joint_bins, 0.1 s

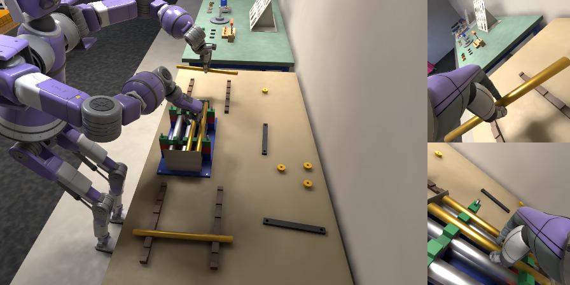R joints 104 24 -95 104 41 -77 85, 532 1 117, 0 0 -100, 100 3 0, 11, tips 15 28 125, 15 62 126, 6 46 62, -10 43 56. L joints 119 52 -108 92 60 -94 121, 545 369 150, 1 0 -100, -19 -98 0, 5, tips 15 -33 124, 15 -61 126, 6 -44 64, -10 -42 56. Torso joints 444. Base. Camera 680 -818 784, -6 73 -68, 100 9 0

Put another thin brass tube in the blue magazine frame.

134 133 132 135 134 119 132 39 127 128 128 128 128 128 128 128 130 128 127 130 131 126 129 144 126 128 125 0 128 128 128 128 128 128 128 128 128 128 128 128 127 128 128 128
